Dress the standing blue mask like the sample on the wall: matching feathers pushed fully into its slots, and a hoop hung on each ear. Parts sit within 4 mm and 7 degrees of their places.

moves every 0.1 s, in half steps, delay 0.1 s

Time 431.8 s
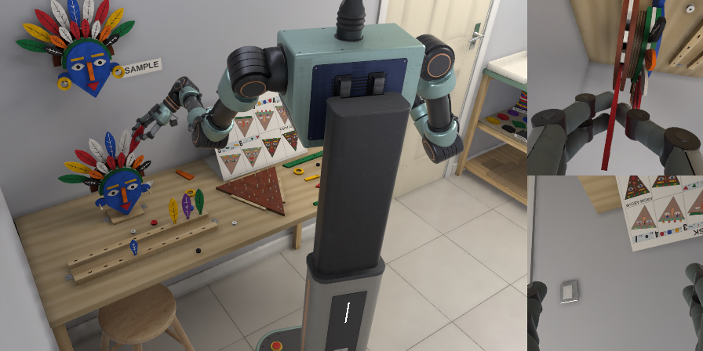C536 R579695663465561571407488464126t500425646i512574647m488574647e632705564 L388733618429560465552511415000t500507645i512492646m488491646e457696563

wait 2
L500498498
L499500498
L495508495
L490518491
L490520489
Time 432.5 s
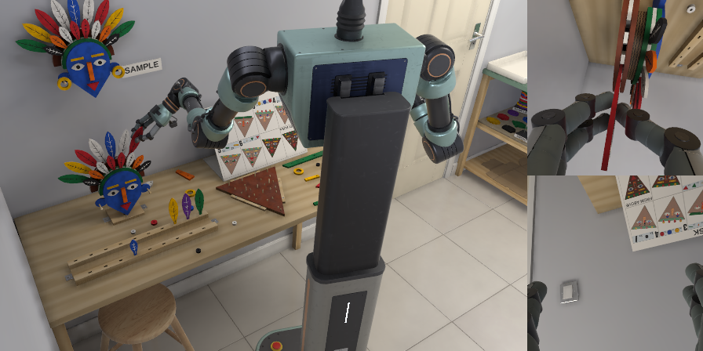C536 R580695663465561571407488464126t500425646i512574647m488574647e632705564 L387735617429560465552511415000t500507645i512492646m488491646e457695563

L492514492
L495508495
Lt500482491m500516493
hold
hold
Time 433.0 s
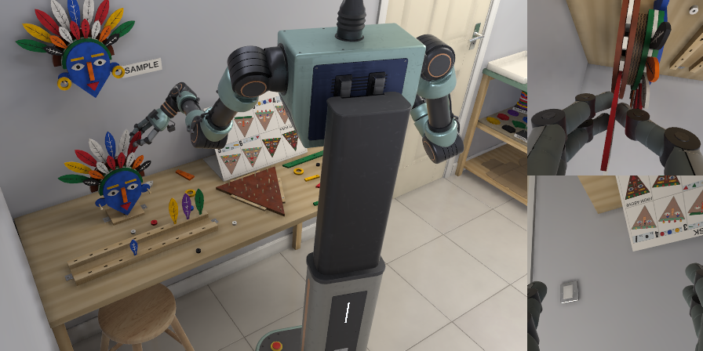C536 R580695663465561571407488464126t500425646i512574647m488574647e632705564 L386738616428560465552511415000t500507645i512492646m488491646e456695563

L499500496t500486493i500513494m500512495
Lt500495498i500505498m500504498
L500498498t500501500i500499500m500499500
Lt500502500i500498500m500498500
L500498498t500503500i500497500m500497500
L502494499t500504500i500496500m500496500
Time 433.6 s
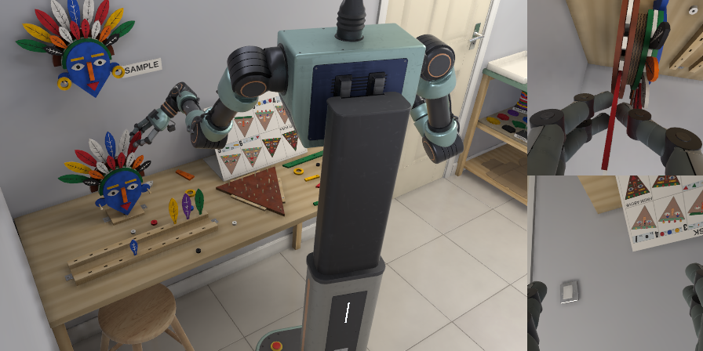C536 R580695663465561571407488464126t500425646i512574647m488574647e632705565 L386738616429560465552511415002t500509645i512490647m488489646e456695563

L511476505t500512500i500491500m500491500
L524458510500500498500t500510500m500494500
L539444516504502493500t500507500
L550446516507502487500
L555470503511502482500
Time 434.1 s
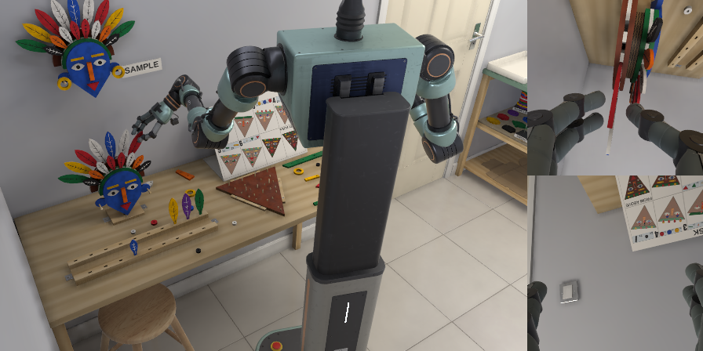C536 R579695663465561571407488464126t500425646i512574647m488574647e632705565 L391729619430564467551511415021t500520645i512482647m488481646e458696563

L557498485512502476500
L559530461511502472500
L562550441511502472500
L558562430510500474500
L553564426508500477500
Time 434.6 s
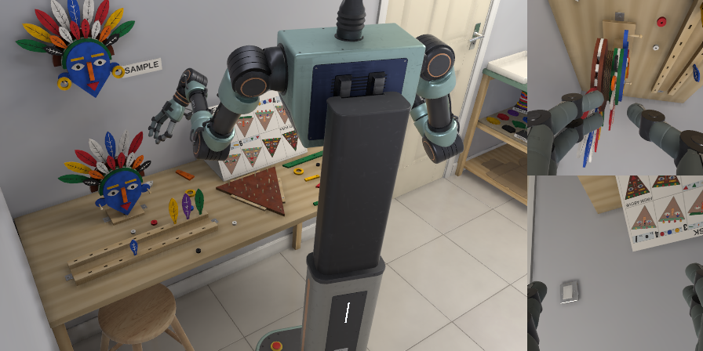C536 R579695663465561571407488464126t500425646i512574647m488574647e632705565 L408735612446581476551509415022t500520645i512481647m488481646e458703547

L545564424507500479500
L544568422505500479500
L536570420505498479500
L528574420506498477500
L514580427508500477500
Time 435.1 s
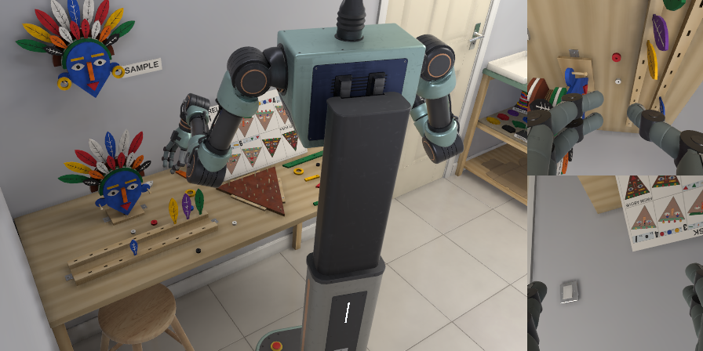C536 R580695663465561571407488464126t500425646i512574647m488574647e632705565 L420753592463591480553504415022t500520645i512481647m488481646e454704522

L502584439510500478500
L494586457507500481500
L492584475505500487500
L494570490504500493500
L499552496
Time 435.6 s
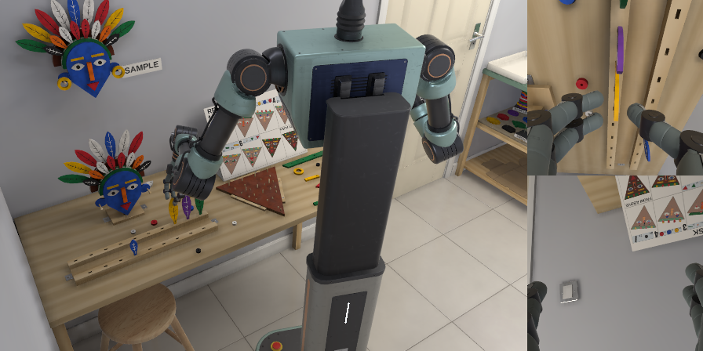C536 R579695663465561571407488464126t500425646i512574647m488574647e632705565 L420774580477596486553500415022t500520645i512481647m488481646e451701513

L500526498
hold
hold
hold
L500500498t500496500i500504500m500504500
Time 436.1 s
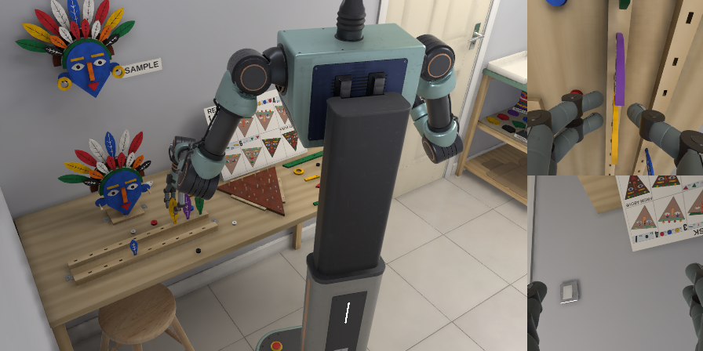C536 R579695663465561571407488464126t500425646i512574647m488574647e632705565 L419781580478597486553500415022t500520645i512481647m488481646e453703514

L500502498t500495500i500505500
Li500505500m500504500
Lt500495500i500505500m500504500
Lt500495500i500505500m500504500
Lt500495500i500505500m500504500
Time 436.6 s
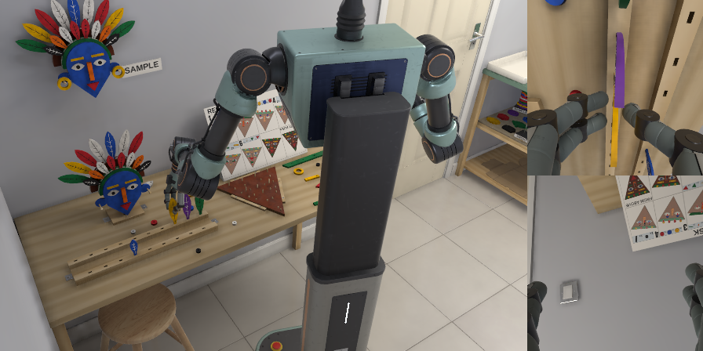C536 R579695663465561571407488464126t500425646i512574647m488574647e632705565 L419781580478597486553500415010t500514645i512487647m488486646e453703514

Lt500495500i500505500m500505500
L500496498t500495500i500505500m500505500
L500480498t500495500i500505500m500505500
L500462500t500499499i500501499m500501499
L495454511497500503500t500492496i500507497m500506497
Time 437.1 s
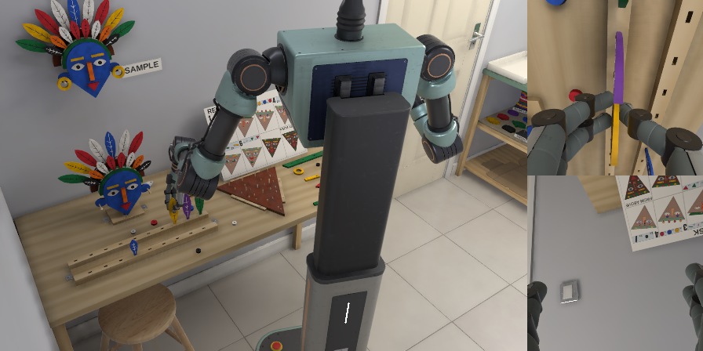C536 R579695663465561571407488464126t500425646i512574647m488574647e632705565 L419779580478597486553500415001t500509646i512492648m488491647e452702513

L490454522493500511500t500484491i500513493m500512494
L485448544489500518500t500479489i500516492m500515493
L479438561484500523500m500515493
L479428571481500526500i500516492
L481426570481500526500
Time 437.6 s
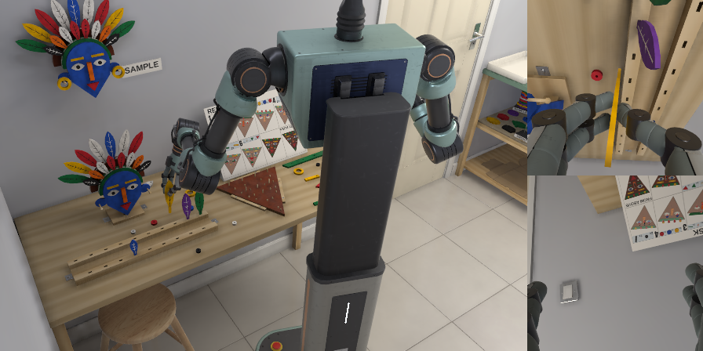C536 R579695663465561571407488464126t500425646i512574647m488574647e632705565 L415765591465591478553500415000t500507645i512493646m488491646e456705530

L484424566483500527500
L486422565484498525500
L490420566484498525500
L493420564484500525500
L491424564483502527500
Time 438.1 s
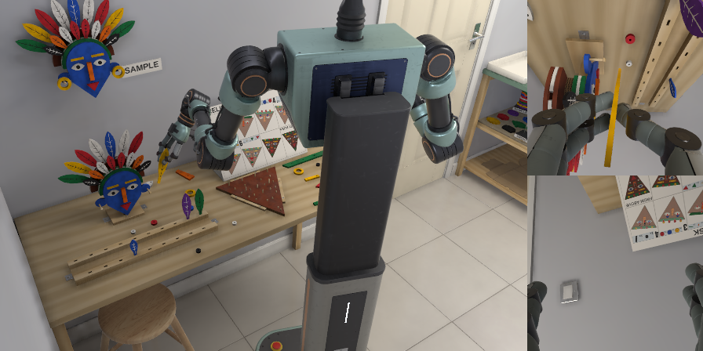C536 R579695663465561571407488464126t500425646i512574647m488574647e632705565 L410744609446576464554498416000t500507645i512493646m488491646e464702555

L488436559485502527500
L479464551487506528500
L470490540489508530500
L463516526491510529500
L461530517494510525500
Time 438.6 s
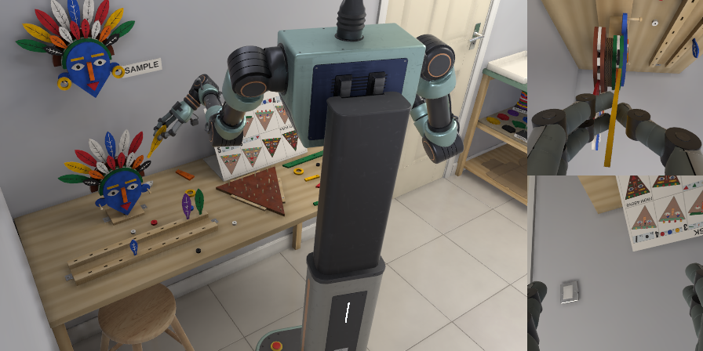C536 R580695663465561571407488464126t500425646i512574647m488574647e632705564 L404734622428555458551501414000t500507645i512493646m488491646e468695571

L466532506496508517500
L477522501500506510500
L486512497
hold
hold
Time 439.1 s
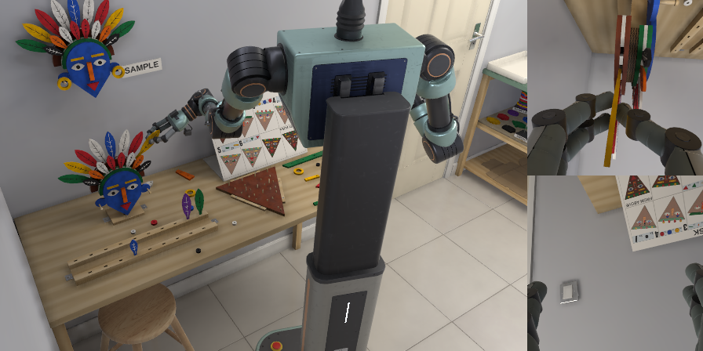C536 R579695663465561571407488464126t500425646i512574647m488574647e632705564 L398740624420545460546504411000t500507645i512493646m488491646e467693574

hold
L501498496504494501500
L501498496507490504500
L499498496505492503500
L499502496
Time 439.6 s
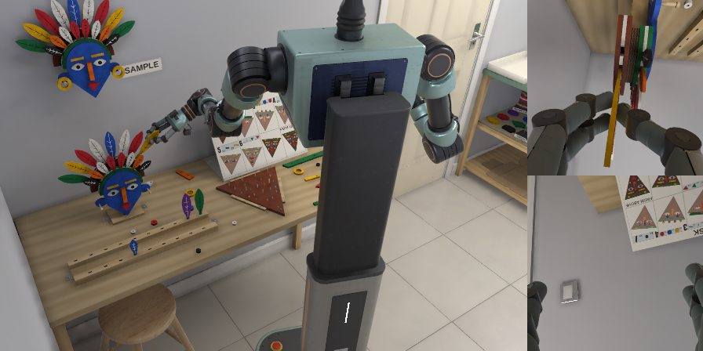C536 R580695663465561571407488464126t500425646i512574647m488574647e632705564 L398740624421545458550508414000t500507645i512493646m488491646e467692575

L497502495
L497502495
L497502495
L497502495
L495502495
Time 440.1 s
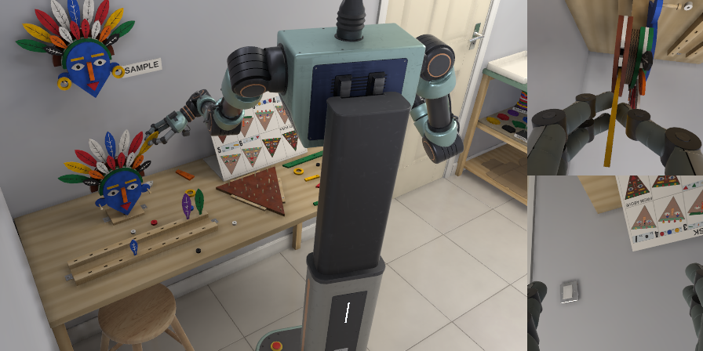C536 R580695663465561571407488464126t500425646i512574647m488574647e632705564 L397741623421545458550508414000t500507645i512493646m488491646e467691575

L496504493
hold
L496502493
hold
L495502495
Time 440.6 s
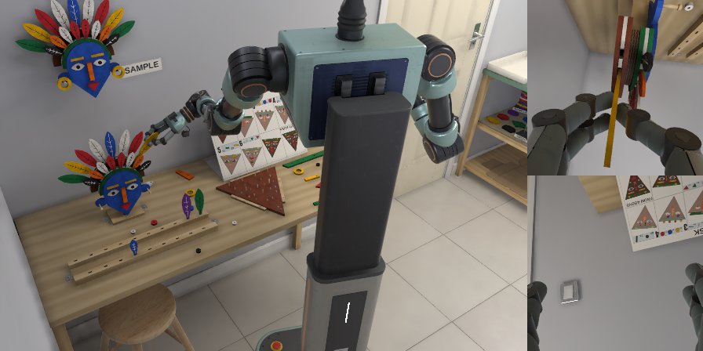C536 R580695663465561571407488464126t500425646i512574647m488574647e632705564 L396741623421545458550508414000t500507645i512493646m488491646e466691575

hold
L497502495
L501498496
L504492499
hold
hold
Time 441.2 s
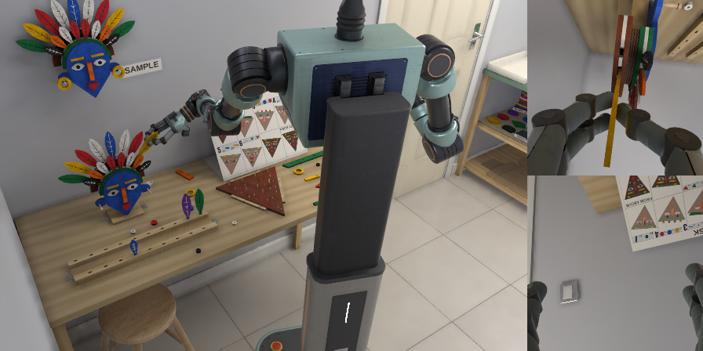C536 R579695663465561571407488464126t500425646i512574647m488574647e632705565 L397741623421545458550508414000t500507645i512493646m488491646e467692575

L500500498
L499502498
L495502495
L494502492
hold
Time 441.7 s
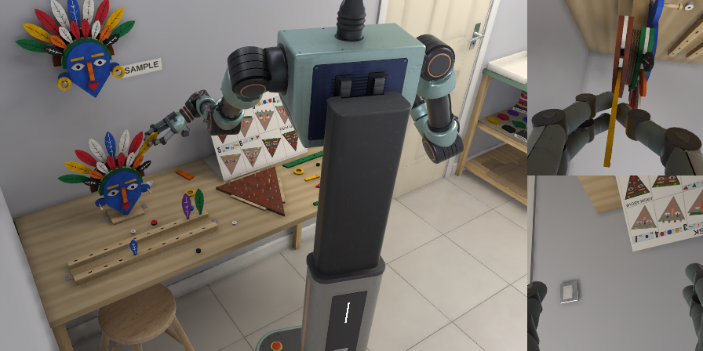C536 R580695663465561571407488464126t500425646i512574647m488574647e632705564 L396741623421545458550508414000t500507645i512493646m488491646e466691575

L499500496
hold
hold
L493506494502500500500
L486514488
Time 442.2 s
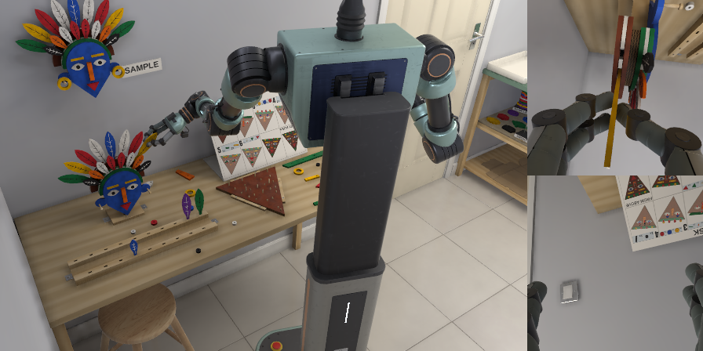C536 R580695663465561571407488464126t500425646i512574647m488574647e632705564 L396742623421545458550508414000t500507645i512493646m488491646e466691575

L485514486
L486510488
L492506492
hold
hold
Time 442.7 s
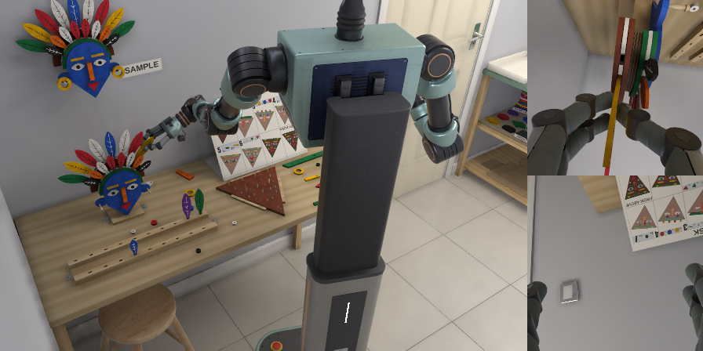C536 R580695663465561571407488464126t500425646i512574647m488574647e632705564 L393745621421545458550509414000t500507645i512493646m488491646e464691575

hold
L499500496t500486493i500513494m500512495
L499498496t500495498i500504498m500504498
Lt500501500i500499500m500499500
L500498498t500502500i500498500m500498500
Lt500503500i500497500m500497500
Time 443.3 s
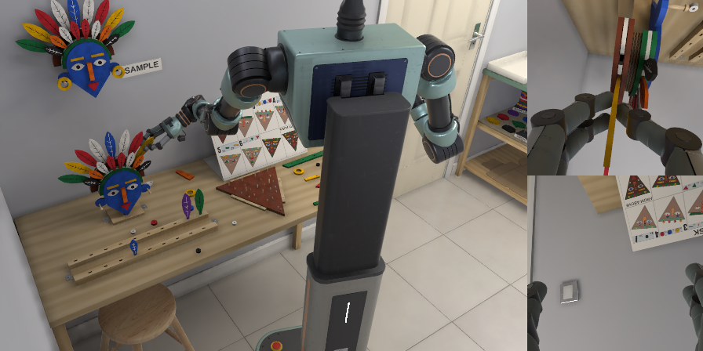C536 R580695663465561571407488464126t500425646i512574647m488574647e632705564 L393745621421545458550509414001t500509645i512491647m488490646e464691575

L502494499t500504500i500496500m500496500
L515482506t500510500i500491500m500491500
L531468516m500493500
L546456523504502493500
L554454525508500485500
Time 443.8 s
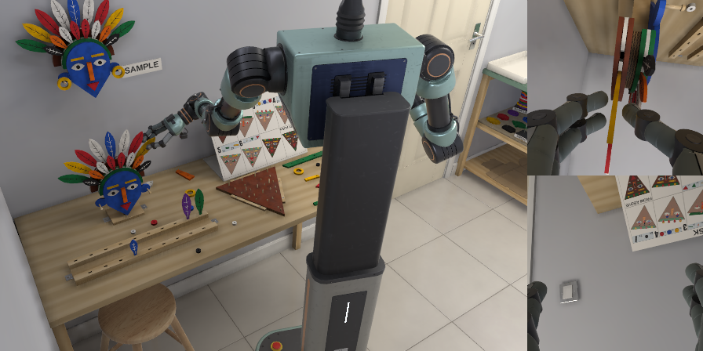C536 R579695663465561571407488464126t500425646i512574647m488574647e632705564 L397741624422546459550508414019t500518645i512483647m488482646e467692574

L545470517511500478500
L537486509515500471500
L526504496516500469500
L520516486516500467500
L517526473516500467500
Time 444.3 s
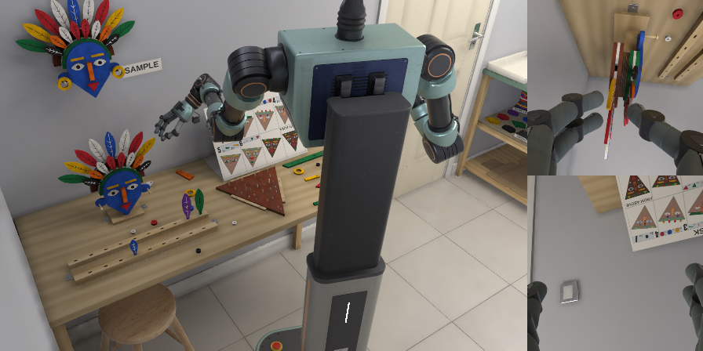C536 R580695663465561571407488464126t500425646i512574647m488574647e632705564 L408737627435568466551507415021t500520645i512481647m488481646e467696569

L517532463516500467500
L520538453516500467500
L521538449515500471500
L517530457512500476500
L511520470508500483500
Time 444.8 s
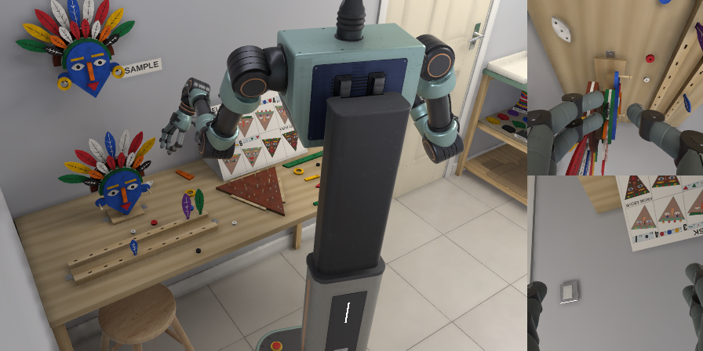C536 R580695663465561571407488464126t500425646i512574647m488574647e632705565 L413747617457587478553505415021t500520645i512481647m488481646e460702552

L506510485504500491500
hold
hold
hold
L500500498
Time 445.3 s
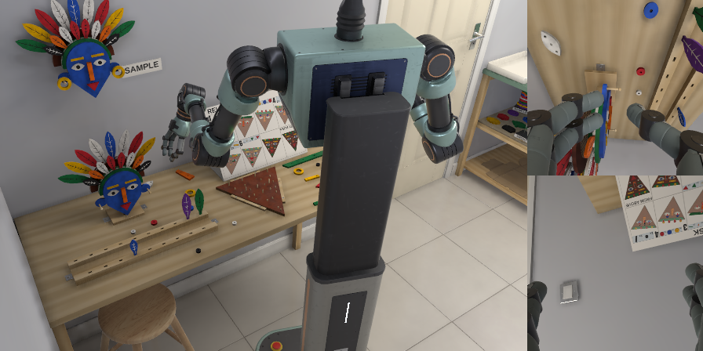C536 R580695663465561571407488464126t500425646i512574647m488574647e632705565 L415749615462590480553504415021t500520645i512481647m488481646e458702550

R501506496e498510501 L500508498e501508502
R501522496e498526501 L500522498e501524502
R500540498e498540500 L500538498e501538502
R500550498e497546495 L500548498e502544500
R500550498e497546495 L502550499e502544500
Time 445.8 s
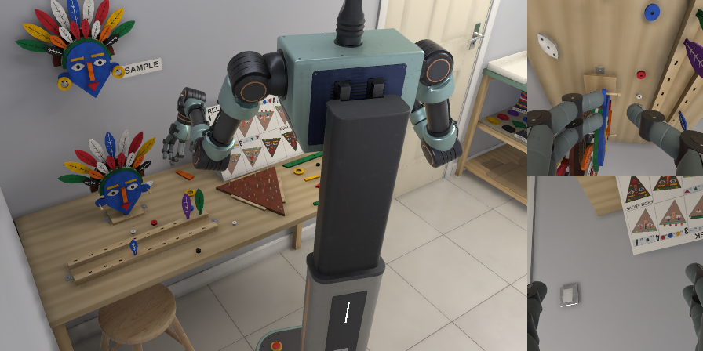C536 R579701663465561571407488464126t500425646i512574647m488574647e632712564 L415756615462590480553504415021t500520645i512481647m488481646e459709550

R500548498e497546497 L503548497e502544500
R500542498e498544501 L500542498e500542502
R501538496e500542502 L500538498e500542502
R501534496e501542506 L500534498e498542501
R502522499e502534511 L500520498e498536501
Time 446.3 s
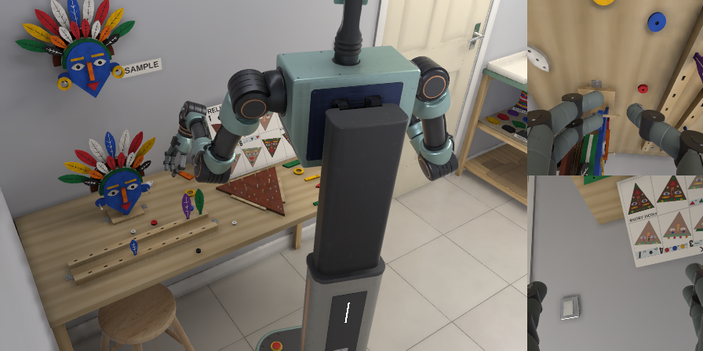C536 R579713663465561571407488464126t500425646i512574647m488574647e632724564 L415768615462590480553504415021t500520645i512481647m488481646e459721550

hold
hold
L500498498
hold
hold
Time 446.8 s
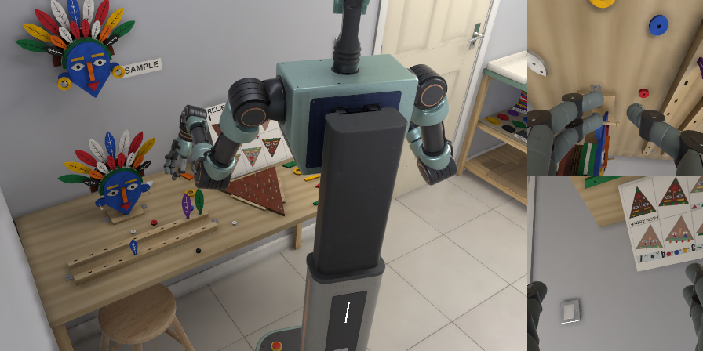C536 R580715663465561571407488464126t500425646i512574647m488574647e633725565 L415770615462590480553504415021t500520645i512481647m488481646e459723550

L514496483504500493500
L529492466508500483500
L541482442511500478500
L547474427512498476500
L548476421512500476500
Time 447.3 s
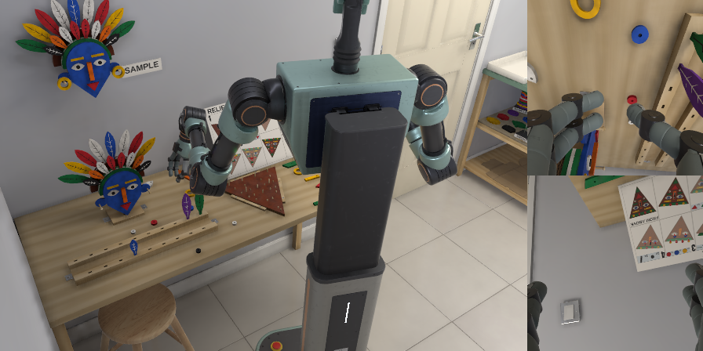C536 R580715663465561571407488464126t500425646i512574647m488574647e633725565 L422768607473595486553503415021t500520645i512481647m488481646e452724534

L548486429510500476500
L551508442511500472500
R500500500 L553530461516500469500
L550550481516500469500
L542562498515500471500
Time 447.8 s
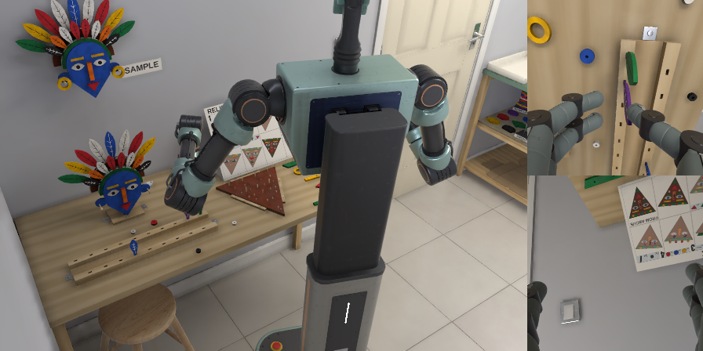C536 R579715663465561571407488464126t500425646i512574647m488574647e632726565 L435770592496600498553501415021t500520645i512481647m488481646e442717513

L526558504511500482500
L512546503506500491500
L504524501
hold
hold
